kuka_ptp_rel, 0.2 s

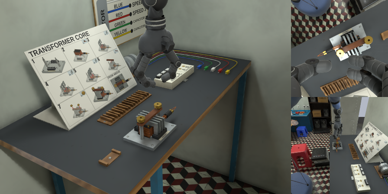R joints -1 125 -8 133 -59 19 133, 464 -533 988, 0 0 -100, 100 6 0, 31, tips 0 -27 159, 15 26 160, -15 26 160. Torso joints 620. Camera 833 262 1390, -34 -82 -46, -92 40 -5

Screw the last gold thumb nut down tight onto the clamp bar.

END
